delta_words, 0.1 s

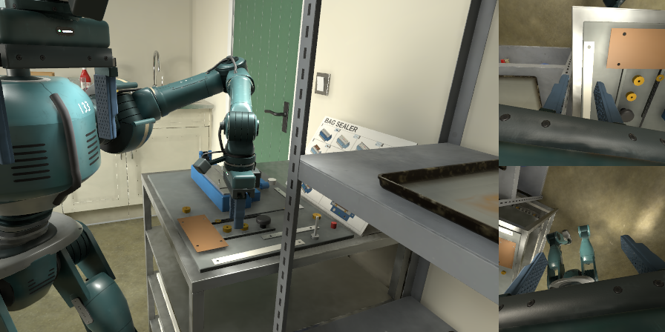R -195 98 359, 0 100 0, -45 0 -89, 110. L -10 355 697, -1 100 0, -24 -1 97, 39. Base. Camera 481, 2 31 95, 100 -5 0

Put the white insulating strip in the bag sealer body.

R right 0 L right 6 down 44 away 12 ccw 8
